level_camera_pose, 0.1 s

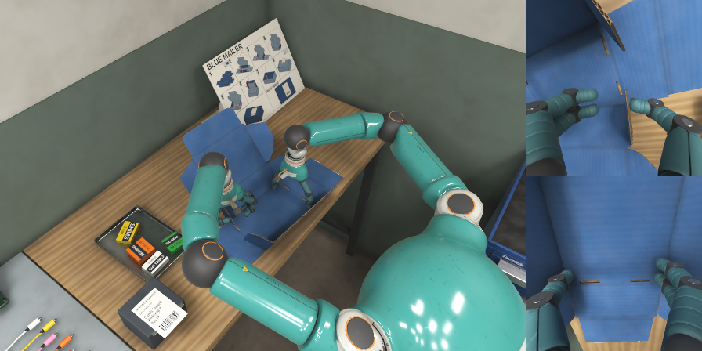R 88 1035 927, -1 100 0, -75 0 66, 115, tips 0 -67 146, 12 65 146, -12 65 147. L -81 994 799, 20 98 9, -88 21 -42, 39, tips 0 28 129, 12 -28 131, -12 -28 130. Base. Camera 1053, 0 72 70, 100 0 0
R522759482499600500425500566115t500500500i500500500m500500500 L480749450520598509412521458039t500500500i500500500m500500500 B500500500

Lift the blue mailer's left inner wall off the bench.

R522761481498600500425499567113t500500499i500499501m500497501 L478740444519597511417522449039
